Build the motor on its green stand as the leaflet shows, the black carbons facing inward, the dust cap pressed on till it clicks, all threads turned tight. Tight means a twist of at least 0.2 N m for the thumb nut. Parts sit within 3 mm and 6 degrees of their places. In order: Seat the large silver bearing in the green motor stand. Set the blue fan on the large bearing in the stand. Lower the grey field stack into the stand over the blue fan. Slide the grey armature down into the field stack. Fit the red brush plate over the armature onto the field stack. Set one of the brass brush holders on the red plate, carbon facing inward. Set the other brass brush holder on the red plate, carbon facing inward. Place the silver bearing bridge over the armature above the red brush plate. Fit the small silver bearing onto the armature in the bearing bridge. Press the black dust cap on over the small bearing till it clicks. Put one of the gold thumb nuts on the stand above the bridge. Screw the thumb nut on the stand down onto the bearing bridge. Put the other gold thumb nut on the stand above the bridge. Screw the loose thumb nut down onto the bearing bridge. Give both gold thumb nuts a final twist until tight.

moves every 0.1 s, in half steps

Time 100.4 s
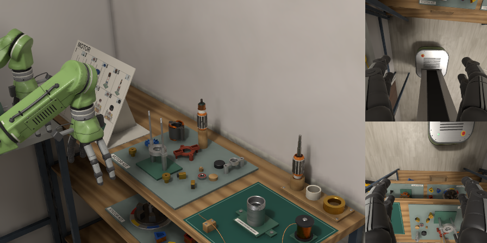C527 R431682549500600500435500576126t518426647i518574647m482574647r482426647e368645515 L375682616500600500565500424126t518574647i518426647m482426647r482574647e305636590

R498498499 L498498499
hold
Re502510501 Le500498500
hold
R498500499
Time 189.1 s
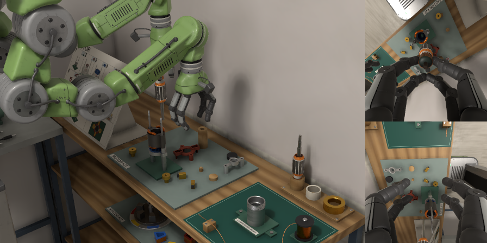C527 R500668584500600500420500439057t518464646i518537646m482537646r482463646e438630545 L478648620502600500498500600018t518516646i518482646m482496646r482506645e407614616

L453516462500498504500
L475510480
hold
hold
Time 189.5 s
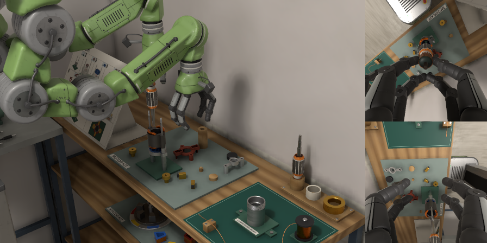C527 R500668584500600500420500439057t518464646i518537646m482537646r482463646e438630545 L474650616501600500498500600018t518516646i518482646m482496646r482506645e402616614

L497498501
hold
hold
hold
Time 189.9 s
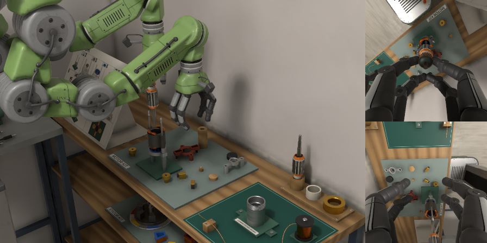C527 R500668584500600500420500439057t518464646i518537646m482537646r482463646e438630545 L474650616500600500498500600018t518516646i518482646m482496646r482506645e402616614

hold
L498498499
L498500499
hold
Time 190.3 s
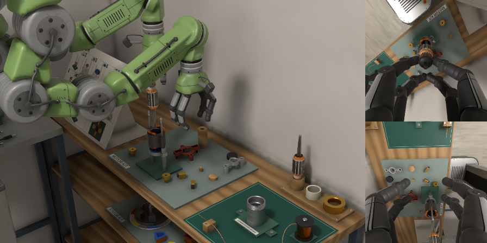C527 R500668584500600500420500439057t518464646i518537646m482537646r482463646e438630545 L474651616500600500498500600018t518516646i518482646m482496646r482506645e402616614

hold
hold
L497510501e502508501
L500526500e500518500
Re502500501 L500544500e497530501
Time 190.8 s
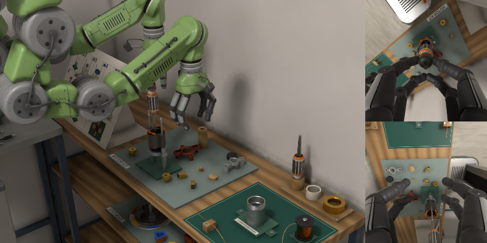C527 R500668584500600500420500439057t518464646i518537646m482537646r482463646e438630545 L474655616500600500498500600018t518516646i518482646m482496646r482506645e402618614

L500550500
L497552501e491526499
L497542501e490514501
L496524500e493508500
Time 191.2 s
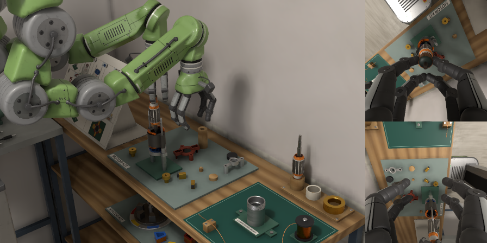C527 R500668584500600500421500439057t518464646i518537646m482537646r482463646e438630545 L475665616500600500498500600018t518516646i518482646m482496646r482506645e400624614

Le497504501
hold
hold
L498498499
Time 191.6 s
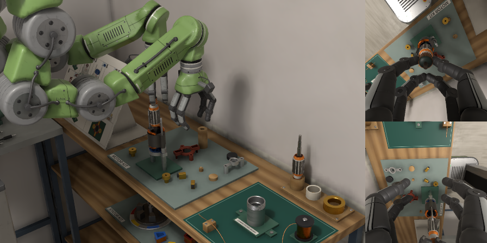C527 R500668584500600500420500439057t518464646i518537646m482537646r482463646e438630545 L475665616500600500498500600018t518516646i518482646m482496646r482506645e400624614

hold
hold
L497500501
L497502501
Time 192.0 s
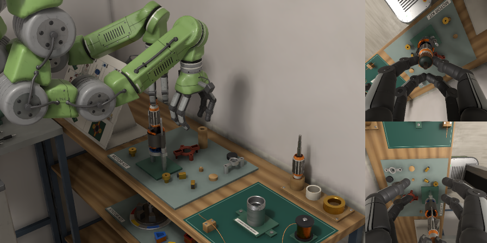C527 R500668584500600500420500439057t518464646i518537646m482537646r482463646e438630545 L475666616500600500498500600018t518516646i518482646m482496646r482506645e400625614

L497506501
L497506501
L496508500
L496508500
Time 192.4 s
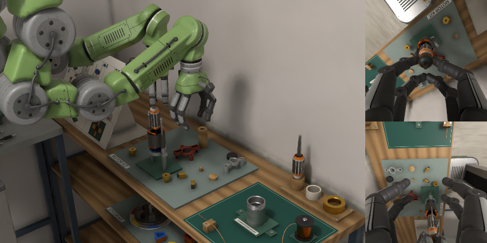C527 R500668584500600500420500439057t518464646i518537646m482537646r482463646e438630545 L475668616500600500498500600018t518516646i518482646m482496646r482506645e400626614

L498508499
L498506499
L497506501
L496506500
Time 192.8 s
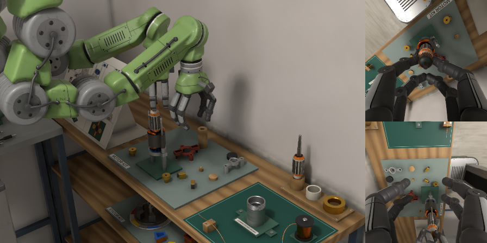C527 R500668584500600500420500439057t518464646i518537646m482537646r482463646e438630545 L475671616500600500498500600018t518516646i518482646m482496646r482506645e400627614

L496504500
hold
hold
hold
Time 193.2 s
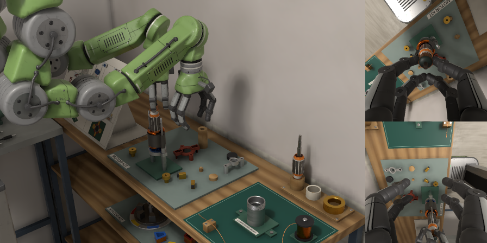C527 R500668584500600500420500439057t518464646i518537646m482537646r482463646e438630545 L475671616500600500498500600018t518516646i518482646m482496646r482506645e400628614

L498506499t500471484i500542474m500538470r500463472
L498516499t500469483i500544472m500540468r500461470
L498522499t500469482i500544471m500540467r500461469
L497518501
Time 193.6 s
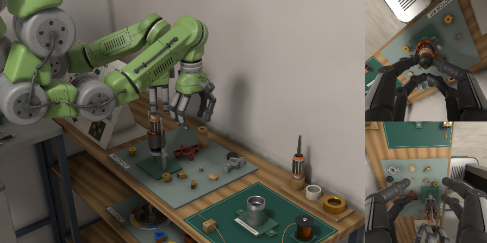C527 R500668584500600500420500439057t518464646i518537646m482537646r482463646e438630545 L475675616500600500498500600018t518516646i518482646m482497645r482506645e400630614

L497512501
hold
hold
hold
hold
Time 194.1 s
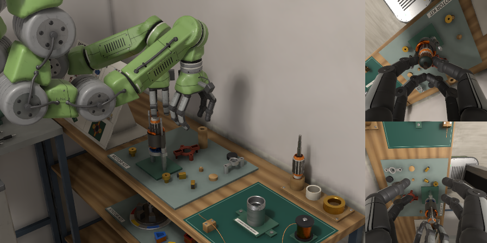C527 R500668584500600500420500439057t518464646i518537646m482537646r482463646e438630545 L475676616500600500498500600017t518516646i518482646m482497645r482506645e399631614

L497506501
L497516501
L497520501
L497518498
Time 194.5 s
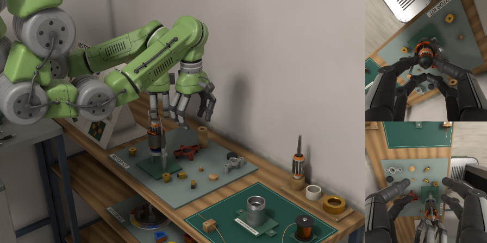C527 R500668584500600500420500439057t518464646i518537646m482537646r482463646e438630545 L475680616500600500498500600017t518515646i518482646m482497645r482506645e399633614

L497510498
hold
hold
hold
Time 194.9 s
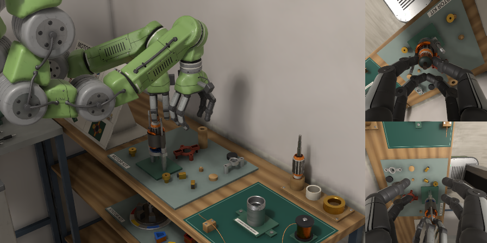C527 R500668584500600500420500439057t518464646i518537646m482537646r482463646e438630545 L475680616500600500498500600017t518515646i518482646m482497645r482506645e399633614

L496502502
L496498502
L496498502
L496498502
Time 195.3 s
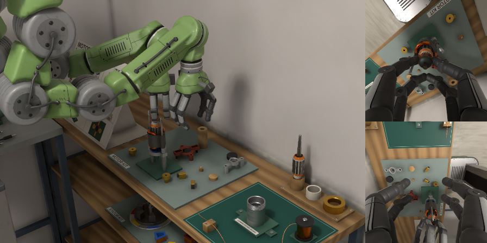C527 R500668584500600500420500439057t518464646i518537646m482537646r482463646e438630545 L475680616500600500498500600017t518515646i518482646m482497645r482506645e399633614

L495498504
hold
L498498499
L498498496
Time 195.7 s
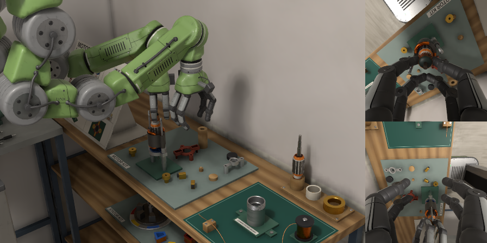C527 R500668584500600500420500439057t518464646i518537646m482537646r482463646e438630545 L475680616500600500498500600017t518515646i518482646m482497645r482506645e399633614

L499498495
L497498493
hold
hold
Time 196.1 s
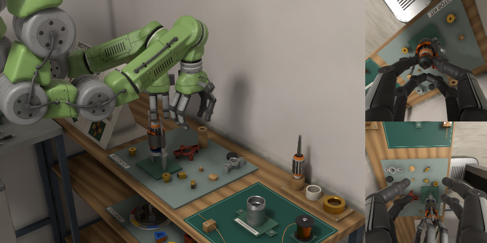C527 R500668584500600500420500439057t518464646i518537646m482537646r482463646e438630545 L475680616500600500498500600017t518515646i518482646m482497645r482506645e399633614

L497498501
L498500503
L498502503
L498506503
L497506501
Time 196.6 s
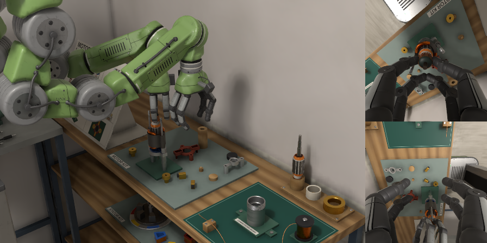C527 R500668584500600500420500439057t518464646i518537646m482537646r482463646e438630545 L475680616500600500498500600017t518515646i518482646m482497645r482506645e399633614

hold
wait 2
L496502502
L497498501
L497498498
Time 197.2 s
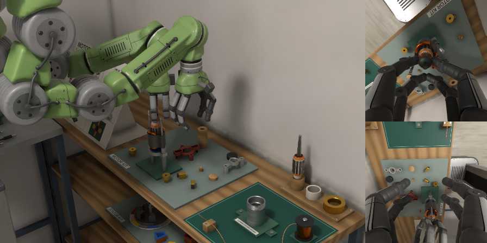C527 R500668584500600500420500439057t518464646i518537646m482537646r482463646e438630545 L475680616500600500498500600017t518515646i518482646m482497645r482506645e399633614

hold
L498498496
hold
L497498501
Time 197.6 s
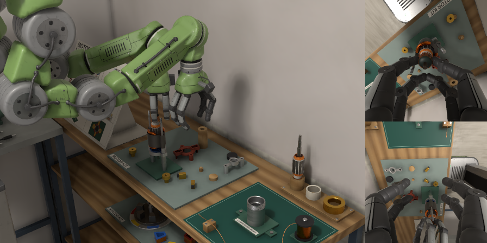C527 R500668584500600500420500439057t518464646i518537646m482537646r482463646e438630545 L475680616500600500498500600017t518515646i518482646m482497645r482506645e399633614

L497498505
L496498507
L496498507
Lt500470483i500545470
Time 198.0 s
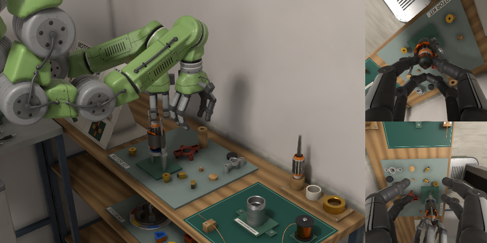C527 R500668584500600500420500439057t518464646i518537646m482537646r482463646e438630545 L475680617500600500498500600017t518515646i518482646m482497645r482506645e399633614

hold
L498500499
L498500496
L498502496
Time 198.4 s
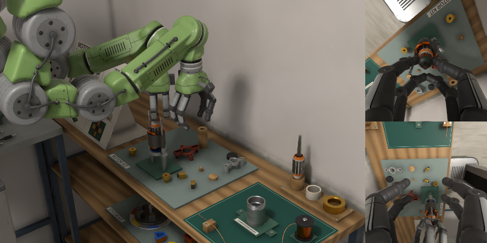C527 R500668584500600500420500439057t518464646i518537646m482537646r482463646e438630545 L475680616500600500498500600017t518515646i518482646m482497645r482506645e399633614

L498506499
hold
hold
hold
L497502501
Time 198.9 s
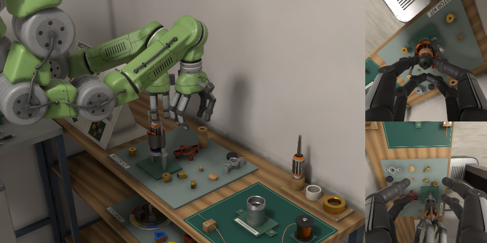C527 R500668584500600500420500439057t518464646i518537646m482537646r482463646e438630545 L475680616500600500498500600017t518515646i518482646m482497645r482506645e399633614

L500498500
L501498503
hold
L498498503
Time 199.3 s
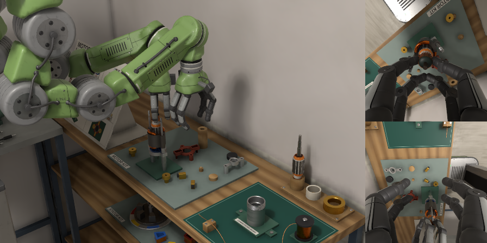C527 R500668584500600500420500439057t518464646i518537646m482537646r482463646e438630545 L475680616500600500498500600017t518515646i518482646m482497645r482506645e400633614

hold
L497498501
L498498496
L499498495
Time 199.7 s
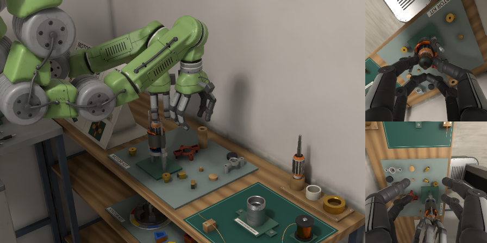C527 R500668584500600500420500439057t518464646i518537646m482537646r482463646e438630545 L475680616500600500498500600017t518515646i518482646m482497645r482506645e400633614

L497498493
hold
hold
L497498501
L498500503
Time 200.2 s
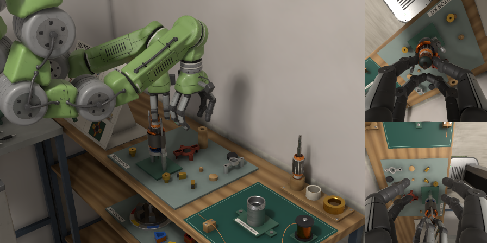C527 R500668584500600500420500439057t518464646i518537646m482537646r482463646e438630545 L475680616500600500498500600017t518515646i518482646m482497645r482506645e399633614

L498502503
L495506501
hold
L495506501
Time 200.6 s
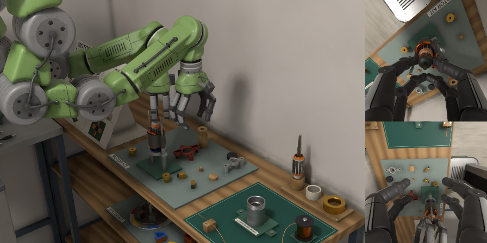C527 R500668584500600500420500439057t518464646i518537646m482537646r482463646e438630545 L475680616500600500498500600017t518515646i518482646m482497645r482506645e399633614

hold
Lt500471484
hold
L495502501
L493498500
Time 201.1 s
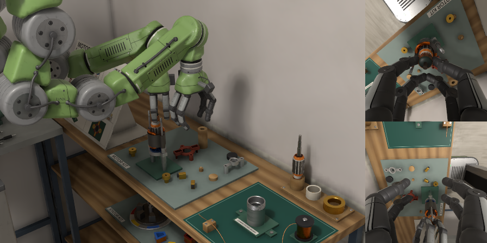C527 R500668584500600500420500439057t518464646i518537646m482537646r482463646e438630545 L475680616500600500498500600017t518515646i518482646m482497645r482506645e399633614

L494498499
L496498495
hold
hold
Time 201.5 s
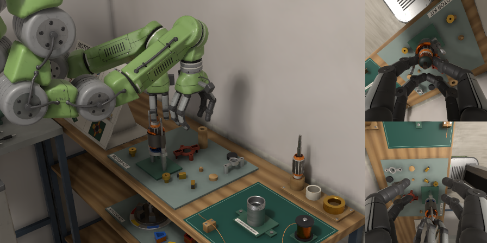C527 R500668584500600500420500439057t518464646i518537646m482537646r482463646e438630545 L474680616500600500498500600017t518515646i518482646m482497645r482506645e399633614

L496498500
L495498504
L496498507
L498498508
hold
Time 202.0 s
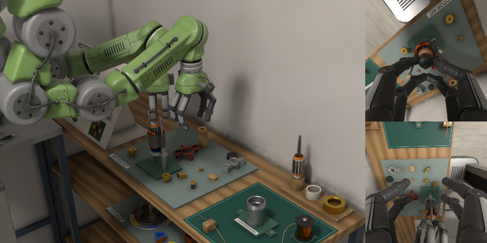C527 R500668584500600500420500439057t518464646i518537646m482537646r482463646e438630545 L474680616500600500498500600017t518515646i518482646m482497645r482506645e399634614

hold
L497500498
L498500496
L499502497
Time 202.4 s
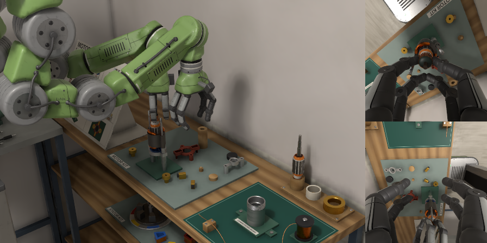C527 R500668584500600500420500439057t518464646i518537646m482537646r482463646e438630545 L474680616500600500498500600017t518515646i518482646m482497645r482506645e399634614

L501506498
hold
L497506501
hold
hold
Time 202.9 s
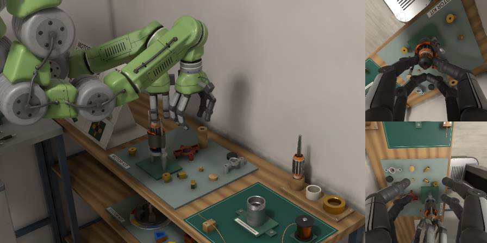C527 R500668584500600500420500439057t518464646i518537646m482537646r482463646e438630545 L475680616500600500498500600017t518515646i518482646m482497645r482506645e399633614

L502502501
L504498500
L503498502
L500498504
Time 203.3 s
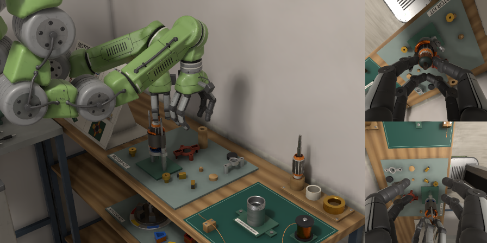C527 R500668584500600500420500439057t518464646i518537646m482537646r482463646e438630545 L476680616500600500498500600017t518515646i518482646m482497645r482506645e400633614

hold
hold
L498494499
L499496497
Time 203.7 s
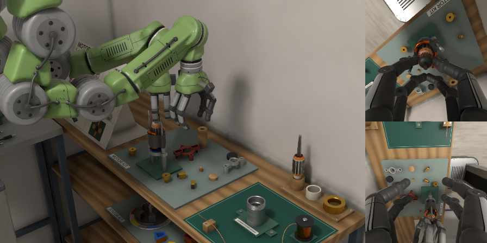C527 R500667584500600500420500439057t518464646i518537646m482537646r482463646e438630545 L476680616500600500498500600017t518516646i518482646m482497645r482506645e400633614

L499496495
L499496495
L499496495
hold
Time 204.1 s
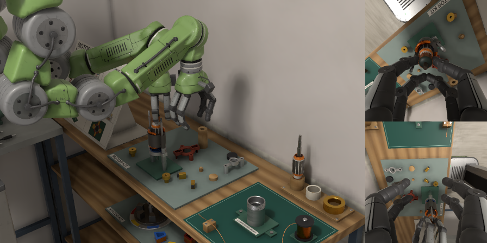C527 R500668584500600500420500439057t518464646i518537646m482537646r482463646e438630545 L476681616500600500498500600017t518516646i518482646m482497645r482506645e400634614

L497496501
L498496503
L496498502
L495500501i499545469
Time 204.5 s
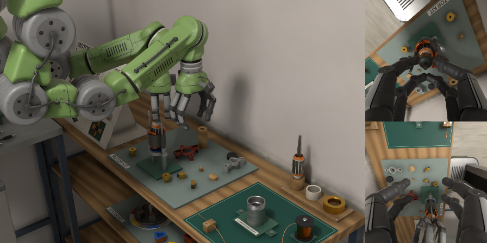C527 R500668584500600500420500439057t518464646i518537646m482537646r482463646e438630545 L476681616500600500498500600017t518516646i518482646m482497645r482506645e400634614

L493500500
L493500500
hold
L496498500
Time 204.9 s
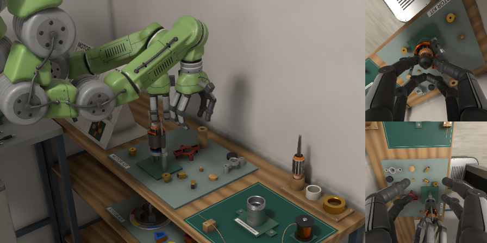C527 R500668584500600500420500439057t518464646i518537646m482537646r482463646e438630545 L475681616500600500498500600017t518516646i518482646m482497645r482506645e399634614

hold
hold
L497504501
L497510501
L497514501
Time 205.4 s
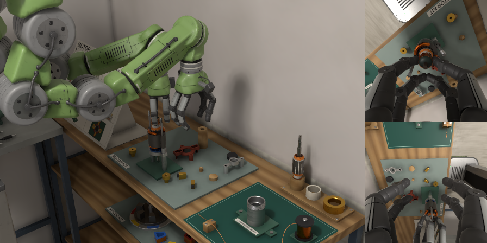C527 R500668584500600500420500439057t518464646i518537646m482537646r482463646e438630545 L475683616500600500498500600017t518516646i518482646m482497645r482506645e399635614

L498512499
L498506499
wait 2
L496500500t500477489i499536479m500532478r500468479
Lt500492497i500514495m500512494r500488494
Lt500501500i500500501m500499500r500501500
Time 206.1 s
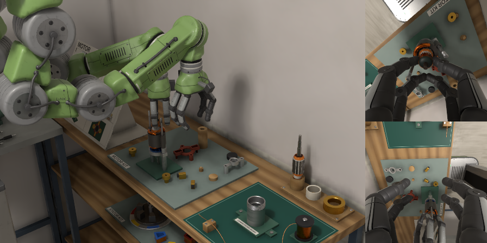C527 R500668584500600500420500439057t518464646i518537646m482537646r482463646e438630545 L475685616500600500498500600019t518517646i518482646m482496646r482506645e399636614

Lt500501500i500499500
Lt500501500i500498500m500499500r500501500
Lt500501499i500498499m500499499r500501499
Lt500505500i500495500m500494500r500507500
Lt500510500i500491500m500484500r500515500
